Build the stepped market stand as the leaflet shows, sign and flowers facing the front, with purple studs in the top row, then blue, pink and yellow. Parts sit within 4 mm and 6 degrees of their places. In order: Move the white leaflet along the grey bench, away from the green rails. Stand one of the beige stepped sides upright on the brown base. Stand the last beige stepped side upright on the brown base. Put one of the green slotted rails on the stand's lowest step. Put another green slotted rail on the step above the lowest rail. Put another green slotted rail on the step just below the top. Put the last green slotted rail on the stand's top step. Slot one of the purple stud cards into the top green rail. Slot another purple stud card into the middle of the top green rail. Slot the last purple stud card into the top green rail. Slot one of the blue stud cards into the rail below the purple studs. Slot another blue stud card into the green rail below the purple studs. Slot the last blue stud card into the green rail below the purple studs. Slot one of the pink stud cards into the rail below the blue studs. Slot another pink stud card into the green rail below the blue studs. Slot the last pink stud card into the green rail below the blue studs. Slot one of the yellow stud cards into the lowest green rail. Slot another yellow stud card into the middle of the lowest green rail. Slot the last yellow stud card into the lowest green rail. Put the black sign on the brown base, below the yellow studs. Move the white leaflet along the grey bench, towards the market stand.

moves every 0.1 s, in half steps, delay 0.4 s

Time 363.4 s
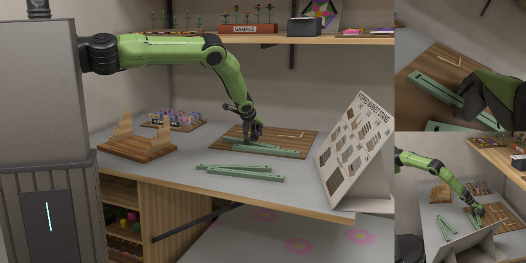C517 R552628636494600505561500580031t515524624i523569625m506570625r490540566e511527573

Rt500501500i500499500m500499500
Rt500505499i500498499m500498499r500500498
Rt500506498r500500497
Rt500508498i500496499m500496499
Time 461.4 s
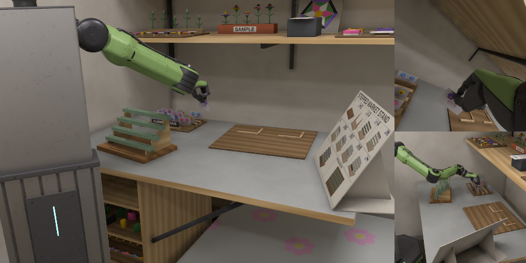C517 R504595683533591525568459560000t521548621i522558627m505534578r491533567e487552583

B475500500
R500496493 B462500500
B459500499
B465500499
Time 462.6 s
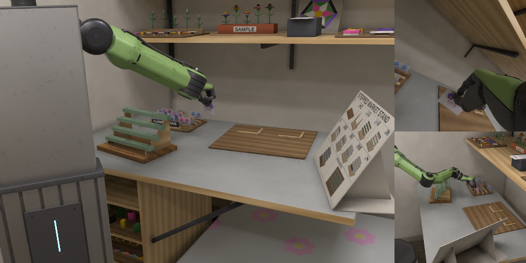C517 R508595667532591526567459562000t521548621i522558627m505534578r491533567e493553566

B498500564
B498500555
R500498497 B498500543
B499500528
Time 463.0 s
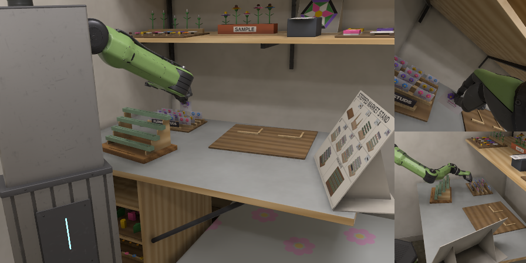C517 R479595683527591531556459572000t521548621i522558627m505534578r491533567e480553581

R503500501 B501500511
R504500500 B506500491
B514500472
R503502501 B522499455
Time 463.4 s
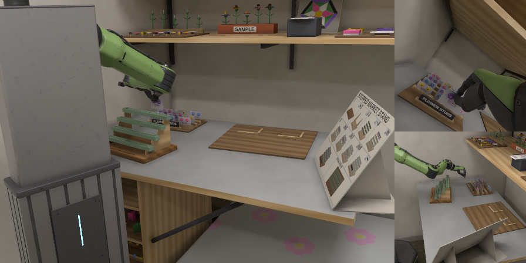C517 R447595694522591535543459581000t521548621i522558627m505534578r491533567e465553594

B528499444
R501502502 B531498440
B529498442
B524499451
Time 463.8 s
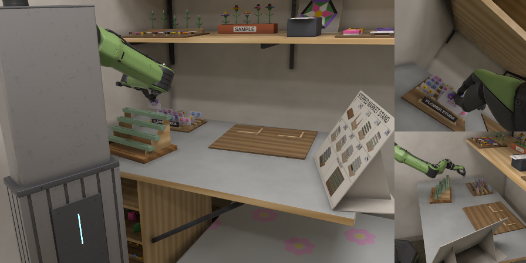C517 R448594695523591535544459580000t521548621i522558627m505534578r491533567e465553595

B517499468
R497498497 B508500485
R496498499
hold
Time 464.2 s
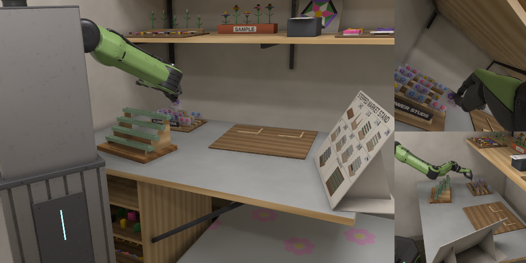C517 R474595693529591530557459571000t521548621i522558627m505534578r491533567e474553591

hold
hold
hold
R500496500
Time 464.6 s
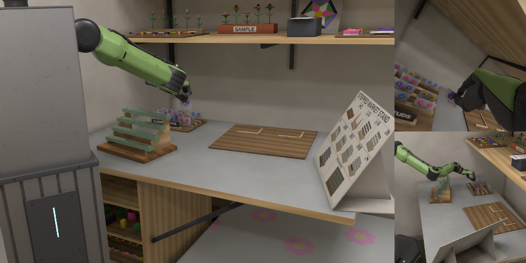C517 R483595691530591528562459567000t521548621i522558627m505534578r491533567e476553589

R499482499e500484500
R499466499e500466500
R500456500e500456500
R501460499e500458500
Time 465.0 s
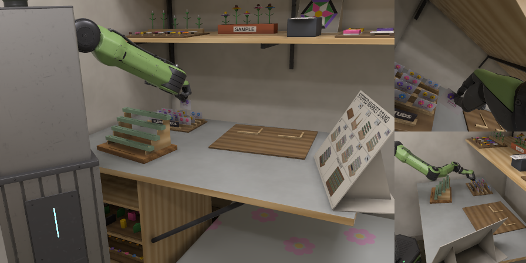C517 R482595691530591528561459567000t521548621i522558627m505534578r491533567e476553590

R500470500e501468499
R500486500
hold
hold
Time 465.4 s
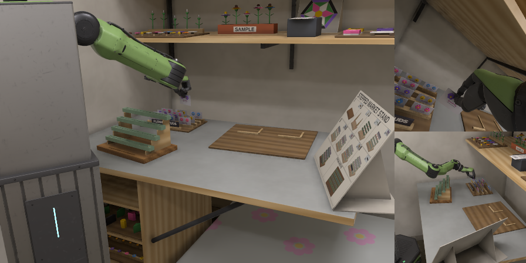C517 R482589691530591528561459567000t521548621i522558627m505534578r491533567e476547590

hold
R499498499
R498498496
R489496479500500497500
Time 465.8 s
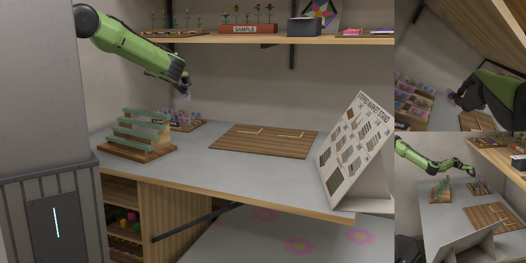C517 R483585691530591528562459567000t521548621i522558627m505534578r491533567e476543590

R477494460
R465494440500500494500
R456492427497500494500
R446494414497498494500
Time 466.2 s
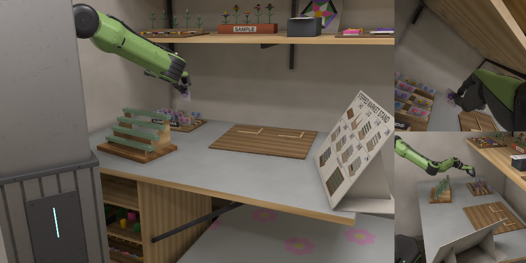C517 R482585690530591528561459567000t521548621i522558627m505534578r491533567e476543589

R443494406496498493500
R443492400494498495500
R444490399494498495500
R449490396493496496500
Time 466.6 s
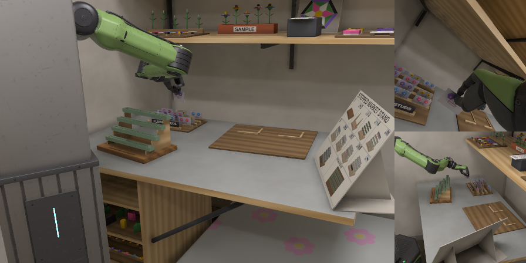C517 R474583676534590528559456568000t521548621i522558627m505534578r491533567e482536585

R455492398493496499500
R467498415493496502500
R479506437492498503500
R489514462493498504500
